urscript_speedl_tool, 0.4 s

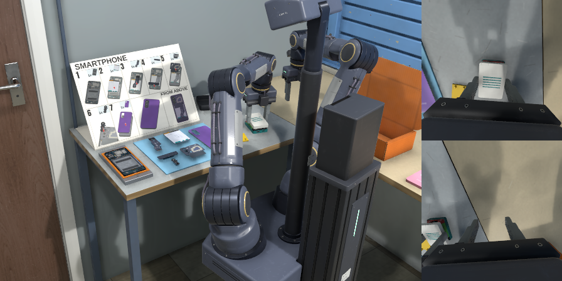R 336 725 1682, 0 100 0, 94 0 33, 60. L 179 766 1570, -3 99 10, 95 0 32, 57. Base. Camera 808, 1 48 88, 100 -1 0

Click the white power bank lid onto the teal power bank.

speedl(in_tool([0.000, 0.000, 0.000, 0.00, 0.00, 0.00]), a=5) # right
rq_move(116) # right
speedl(in_tool([0.003, 0.000, 0.016, 0.00, 0.00, 0.00]), a=5) # left
rq_move(145) # left
set_base([0.000, 0.000, 0.000])
